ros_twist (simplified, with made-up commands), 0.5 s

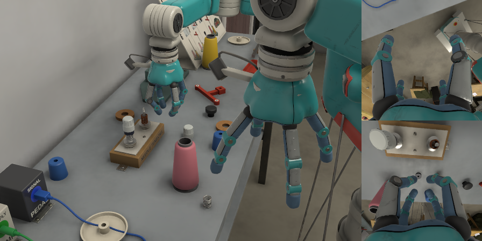R 539 -139 119, -1 0 -100, -93 -37 1, 30, tips 0 -22 123, 22 0 123, 0 22 123, -22 0 123. L 444 304 283, 0 0 -100, 0 -100 0, 126, tips 0 73 123, 73 0 123, 0 -73 123, -73 0 123. Base. Camera 612 698 599, -11 -84 -52, -99 13 -1

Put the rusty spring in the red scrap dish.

right_twist: {linear: {x: 0.097, y: -0.096, z: -0.013}, angular: {x: 0.00, y: 0.00, z: 0.00}}
right_gripper: {position: 0.030}
right_thumb: {thumb_x: 0.000, thumb_y: 0.000, thumb_z: 0.000}
right_index: {index_x: 0.000, index_y: 0.000, index_z: 0.000}
right_middle: {middle_x: 0.000, middle_y: 0.000, middle_z: 0.000}
right_ring: {ring_x: 0.000, ring_y: 0.000, ring_z: 0.000}
left_twist: {linear: {x: 0.000, y: 0.000, z: 0.000}, angular: {x: 0.00, y: 0.00, z: 0.00}}
left_gripper: {position: 0.126}
left_thumb: {thumb_x: 0.000, thumb_y: 0.000, thumb_z: 0.000}
left_index: {index_x: 0.000, index_y: 0.000, index_z: 0.000}
left_middle: {middle_x: 0.000, middle_y: 0.000, middle_z: 0.000}
left_ring: {ring_x: 0.000, ring_y: 0.000, ring_z: 0.000}
cmd_vel: {linear: {x: 0.000, y: 0.000}, angular: {z: 0.000}}
